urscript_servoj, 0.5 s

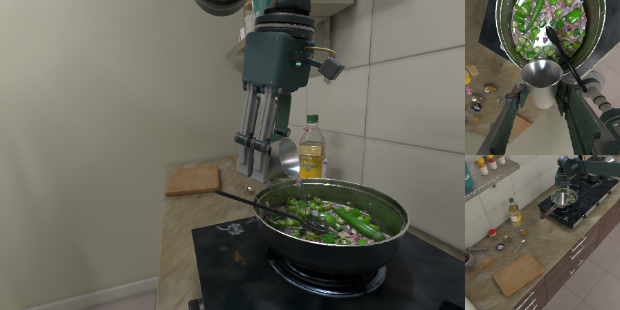R joints -3 49 110 10 98 -133, 1042 98 228, -15 17 -97, -69 -72 -2, 63. Torso joints 193. Camera 971 -313 345, 3 97 -24, 100 -5 -8
servoj([-0.0439, 0.8472, 1.9263, 0.1791, 1.7097, -2.3196])
rq_move(157)
set_torso([0.193])

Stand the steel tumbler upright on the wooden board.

servoj([-0.0401, 0.8525, 1.9242, 0.1906, 1.7215, -2.3213])
rq_move(168)
